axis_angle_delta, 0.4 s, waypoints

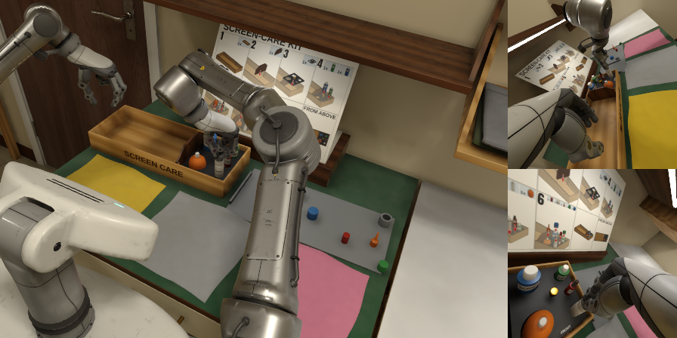R 647 76 122, 0 0 -100, 56 -83 0, 0, tips 17 43 135, 25 53 135, 7 53 135, -11 43 69. L 621 411 190, -1 0 -100, -50 86 0, 35, tips 14 -25 134, 25 -76 135, 7 -76 135, -11 -43 71. Base. Camera -114 -281 800, 72 24 -65, 39 -92 9

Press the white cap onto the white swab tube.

right position: 0.0 -0.1 -0.3; thumb: 0.0 0.5 -0.1; index: 0.0 0.0 0.0; middle: 0.0 0.0 0.0; ring: 0.0 0.0 -0.3
left position: 0.0 0.0 0.0; gripper: 3.5; thumb: 0.0 0.0 0.0; index: 0.0 0.0 0.0; middle: 0.0 0.0 0.0; ring: 0.0 0.0 0.0
base: 0.0 0.0 0.0
